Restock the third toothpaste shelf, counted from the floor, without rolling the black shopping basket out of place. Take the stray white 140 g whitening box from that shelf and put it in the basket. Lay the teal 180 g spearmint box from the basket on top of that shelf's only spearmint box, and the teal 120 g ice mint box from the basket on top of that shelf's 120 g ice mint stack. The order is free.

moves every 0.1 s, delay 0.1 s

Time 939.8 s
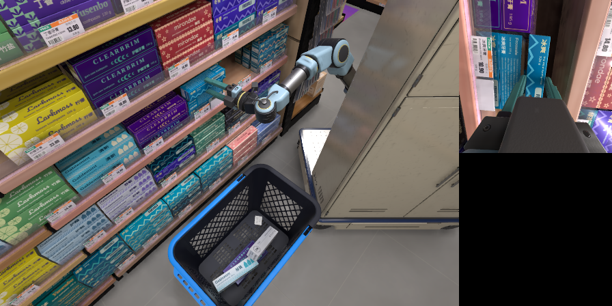C553 R474663452419505559496400503040e591647474

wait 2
R500501500
R500502500
R500503500
R500502500
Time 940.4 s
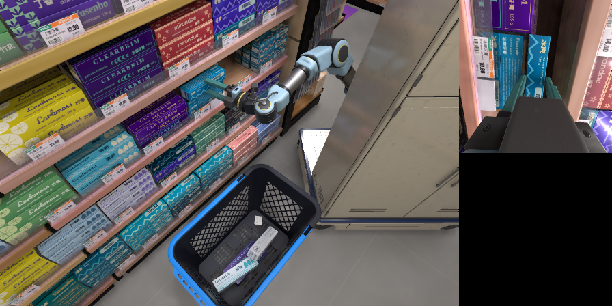C553 R474664452419505559497400503040e591647474

R500502501
R500502501
R501503500
R501503500e497502503
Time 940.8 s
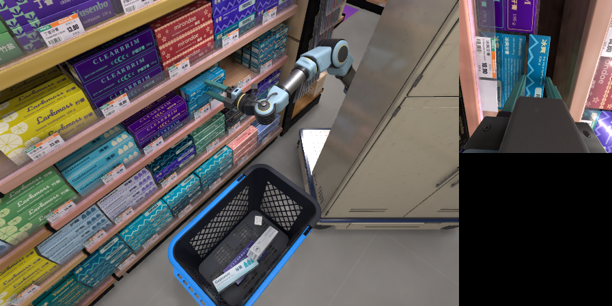C553 R474665452419505559496400503040e590647474

R500502500
R500502501
R501501500
R501502501
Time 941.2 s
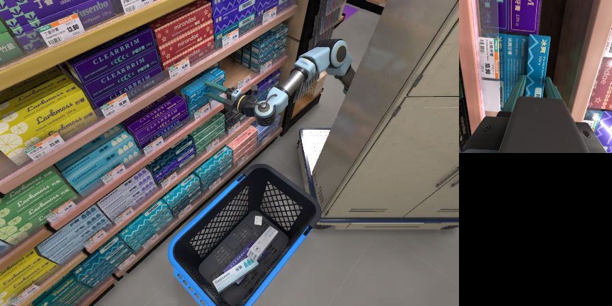C553 R474666452419504559497400503040e590648475

R500498500
R500498500
hold
hold
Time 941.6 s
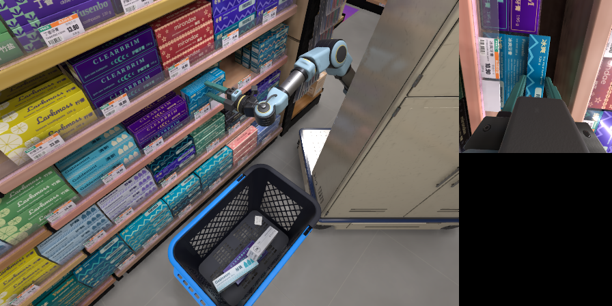C553 R474666452419505559497400503040e590648475

hold
hold
R501499501500500500520
hold
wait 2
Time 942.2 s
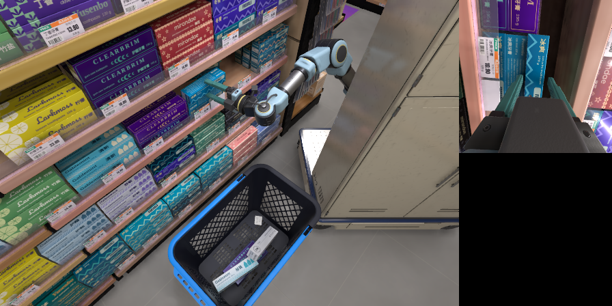C553 R474666452419505559497400503057e590648475

hold
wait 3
R510498493
R520496485
R530496476
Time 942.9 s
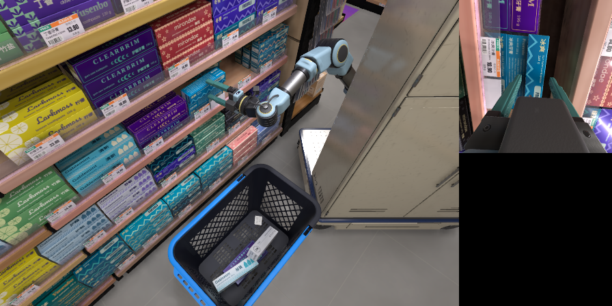C553 R477666450419504559497400503060e590647475

R536499471500500499500
R536507468500497496500
R529516469499494492500e511492498
R515525475499491488500e505496504
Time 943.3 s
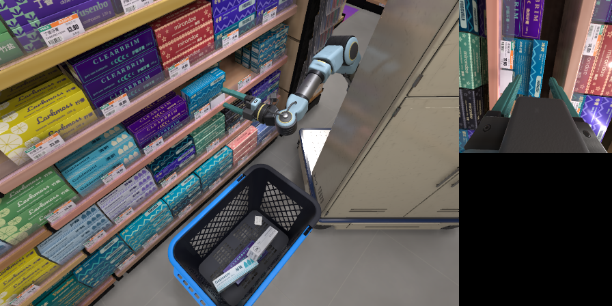C553 R491668438417508556493400503060e597642471

R503530481500489486500e501498507
R498532484500488485500e499500509
R498532485500488485500
R499532485500488485500
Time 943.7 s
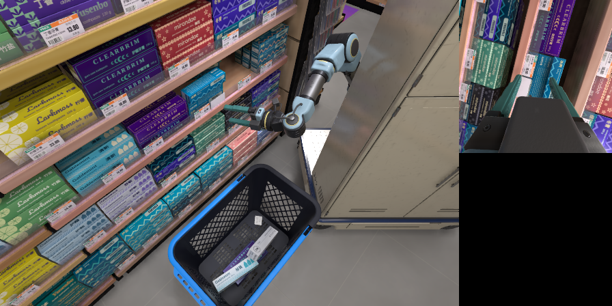C553 R493681430413525542472404499060e598641473

R501532485500488485500
R504532486500487484500
R507530486500488485500
R509530486500488485500e495503513
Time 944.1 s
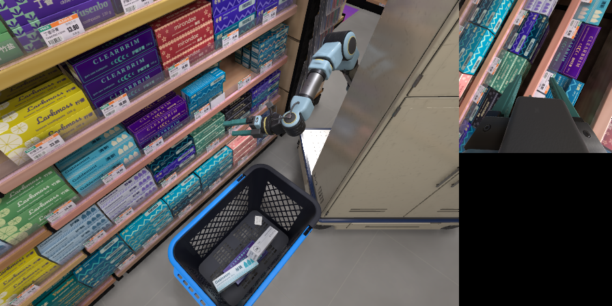C553 R494695423414544527452413491060e597642477

R511530487499488485500e494504514
R514530488499488485500e495504514
R517529487500487485500
R519528488500488485500
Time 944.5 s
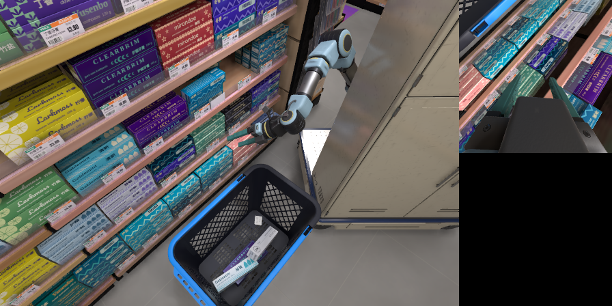C553 R499708418423562513437425481060e594643482

R521527489500488485500
R523526490500488484500
R523524492500488485500
R525523492500488485500e489511516
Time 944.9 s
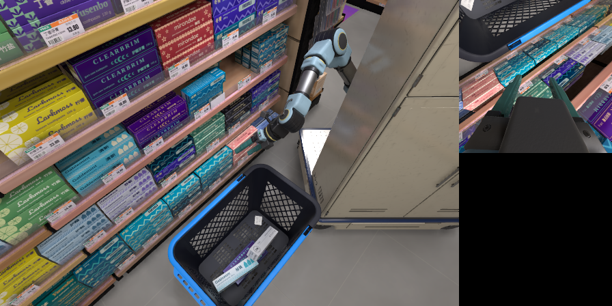C553 R509720413437578501426441467060e592645487

R527521493500488485497e488513517
R530520495500488484500
R531518496500488485495
R532517498500488485500
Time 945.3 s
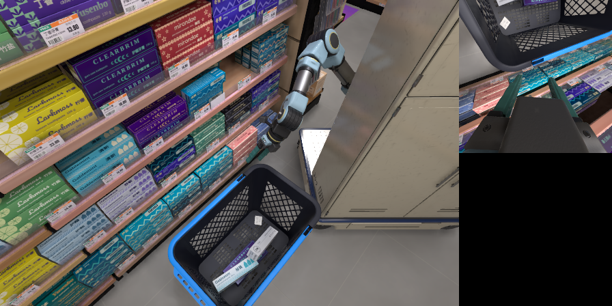C553 R521730411457590492422458453054e588650493

R533516499500488485500
R534514499500488485500e488517515
R534514500500488485496
R534514500500488485500
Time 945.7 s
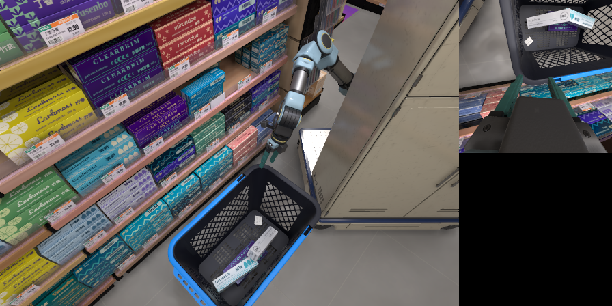C553 R535737411479597487425475439051e583655499

R531515500500489486500
R522519499500492490500
R513524497500496494500
R505525496
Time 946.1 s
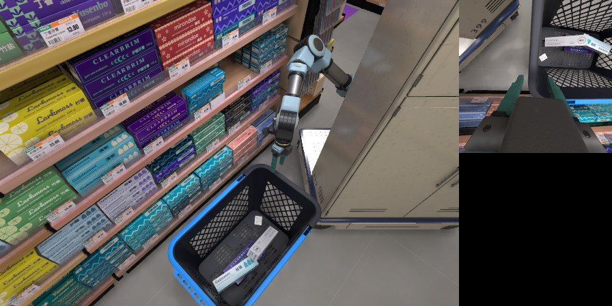C553 R546744411498599486431488429050e578662502

R501523497e490512497
R500521497
R500518498
R500511499
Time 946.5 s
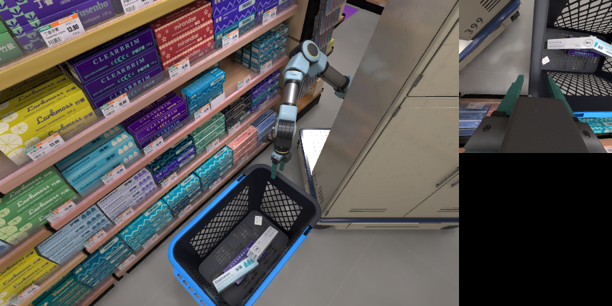C553 R547754410499599486431490429050e574667501

R500503499
hold
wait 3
R500499500500500500495
hold
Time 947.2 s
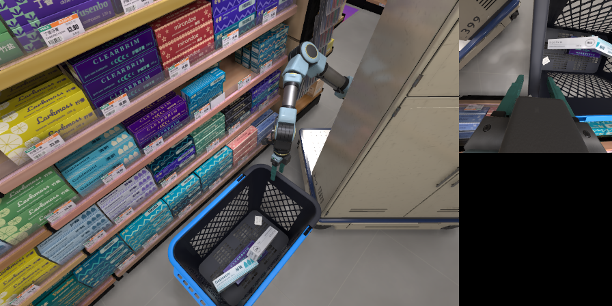C553 R547756409499599486431489429050e573668500

hold
R501499500500500500495
hold
R500499500500500500495
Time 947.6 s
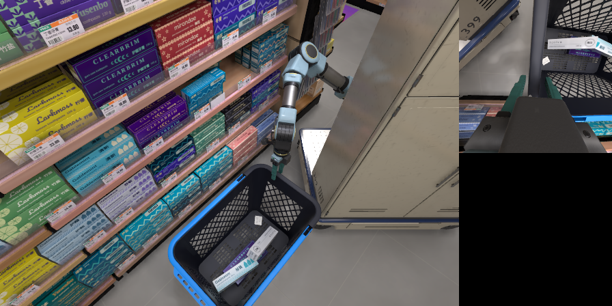C553 R547756409499599486431489429040e573668500

hold
R500500501500500500495
hold
R500499500500500500495
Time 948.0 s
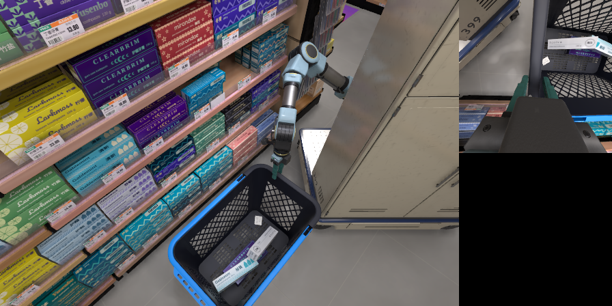C553 R547756409499599486431490429030e573669500

hold
R500499500500500500495
hold
hold
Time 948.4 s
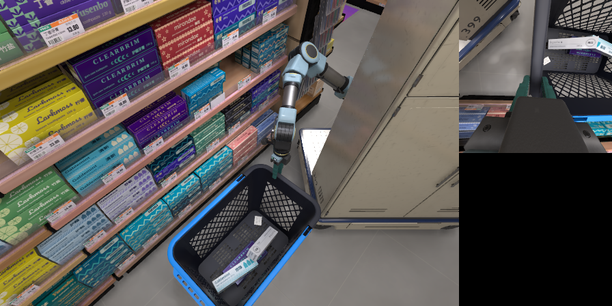C553 R547756409499599486431490429025e573669500

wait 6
R499499500
R497499499
R495499498500499500500
R494499497
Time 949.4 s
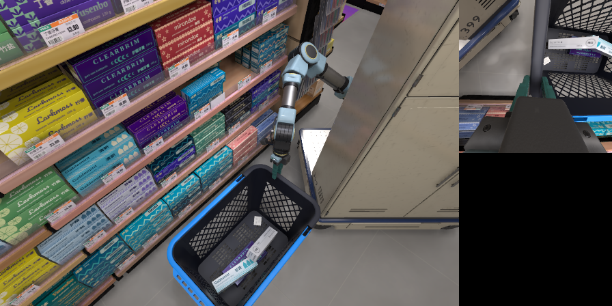C553 R546756409499599486431490428025e573669500

R494499497
R495499497
R495500497
R495500497
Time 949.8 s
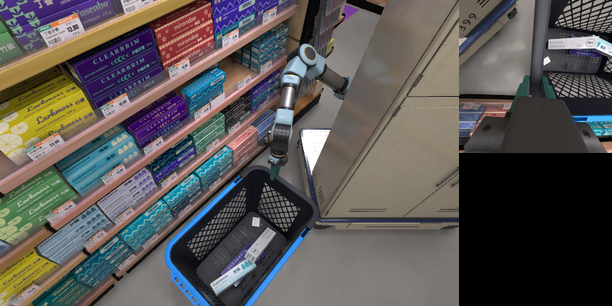C553 R543756408500599486431490428025e572670498

R495500497500499500500
R495500498
R495500498
R495500497
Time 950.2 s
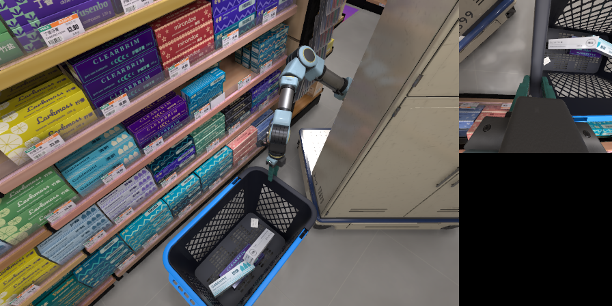C553 R541756406500599486432490427025e571671497

R495500497
R495500497
R495500497
R495500497500499500500
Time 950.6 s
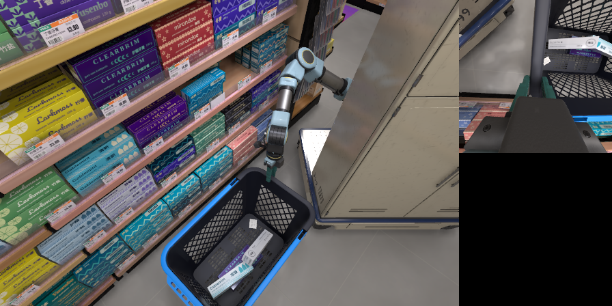C553 R539756405500599486433490427025e570672496

R496500497
hold
hold
hold
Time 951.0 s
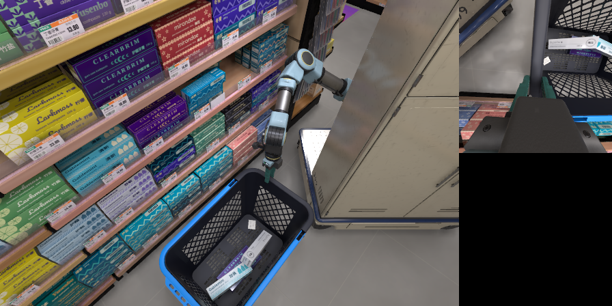C553 R538756404500599486433490427025e569673494

R500500500500500500525
hold
hold
hold
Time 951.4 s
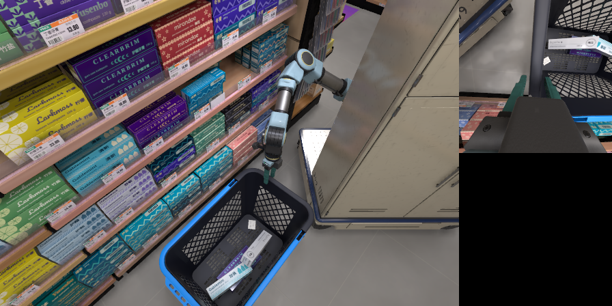C553 R538757404500599486433490427043e569673494

hold
hold
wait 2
R501485502e503496504
R501471504500500500508e507490506
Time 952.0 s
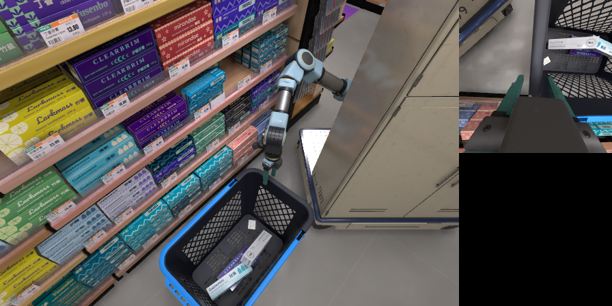C553 R538756404500599486433490427050e569673494

R500460506e511485507
R500456507500500500520e513483506
R501452507e514482505
R501453506500500500513e513483503
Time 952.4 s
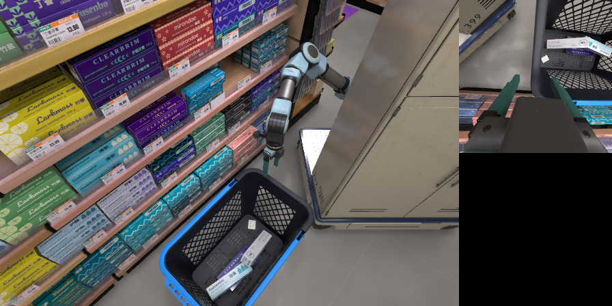C553 R538739407500599486433490427071e573667497

R501462505e510487501
R500473504
R500485502
hold
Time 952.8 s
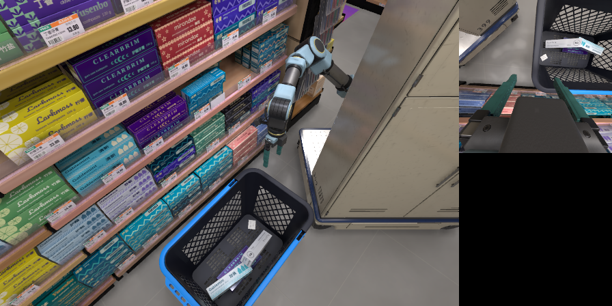C553 R538724409500599486433490427080e578662498

hold
R500499500
hold
hold
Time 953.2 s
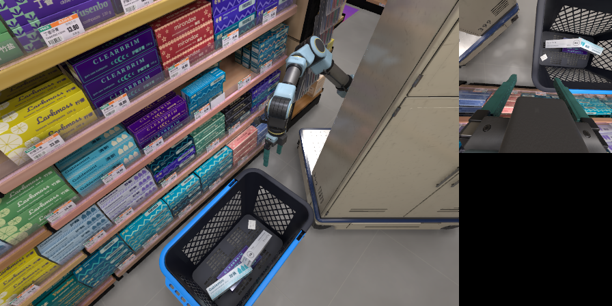C553 R538724409500599486433490427080e578661498

hold
hold
hold
hold
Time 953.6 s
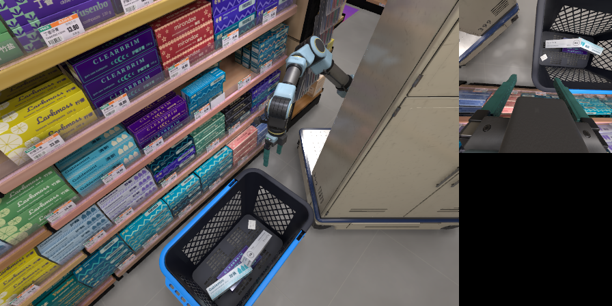C553 R538724409500599486433490427080e578661498

done
